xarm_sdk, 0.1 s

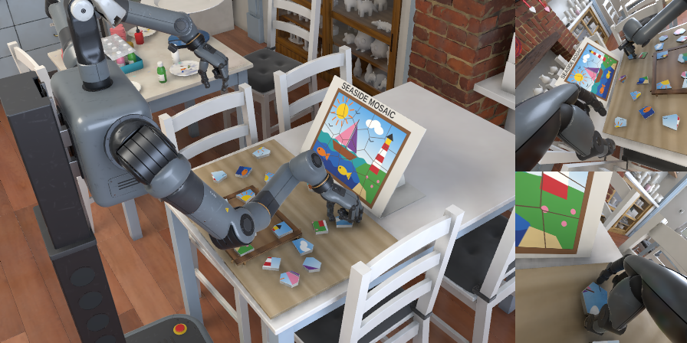R 628 -167 759, 2 -1 -100, 70 -71 2, 37, tips 17 9 124, 27 83 125, 6 44 75, -13 40 66. L 475 352 1017, -1 0 -100, -71 70 0, 26, tips 17 -17 124, 26 -75 125, 6 -43 75, -13 -40 66. Base. Camera -150 -1223 1903, 35 73 -59, 88 -47 -6
right.set_servo_cartesian([627.9, -166.5, 758.8, 178.9, -0.5, 44.4])
right.set_gripper_position(331)
right.move_thumb(16.8, 9.5, 123.5)
right.move_index(26.9, 83.2, 125.3)
right.move_middle(5.6, 43.6, 74.8)
right.move_ring(-13.1, 40.0, 66.4)
left.set_servo_cartesian([475.1, 352.4, 1017.4, 179.8, -0.2, -134.5])
left.set_gripper_position(227)
left.move_thumb(16.7, -17.3, 123.8)
left.move_index(26.1, -75.4, 125.4)
left.move_middle(5.6, -43.5, 74.5)
left.move_ring(-13.1, -40.2, 66.3)
base.move(0.0, 0.0, 0.0)

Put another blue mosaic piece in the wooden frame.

right.set_servo_cartesian([627.8, -166.7, 758.6, 178.7, -0.3, 44.4])
right.set_gripper_position(328)
right.move_thumb(16.9, 10.9, 123.5)
right.move_index(26.8, 82.3, 125.3)
right.move_middle(5.6, 43.6, 74.9)
right.move_ring(-13.3, 40.0, 65.6)
left.set_servo_cartesian([474.9, 352.4, 1017.4, 179.8, -0.2, -134.5])
left.set_gripper_position(231)
left.move_thumb(16.9, -17.5, 123.8)
left.move_index(25.8, -74.6, 125.4)
left.move_middle(5.6, -43.5, 74.1)
left.move_ring(-13.3, -40.0, 66.2)
